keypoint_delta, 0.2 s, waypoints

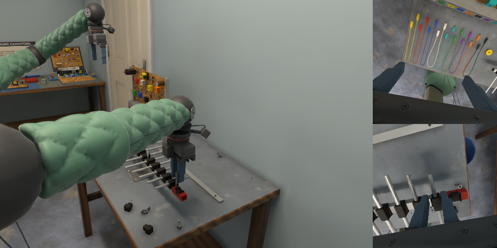R -13 451 693, 0 100 0, 55 0 -83, 23. L -416 209 1316, 0 100 0, 61 0 -79, 110. Camera 577, 1 38 93, 100 -3 0

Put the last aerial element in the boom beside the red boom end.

R498477523 L499499500500501499500501500
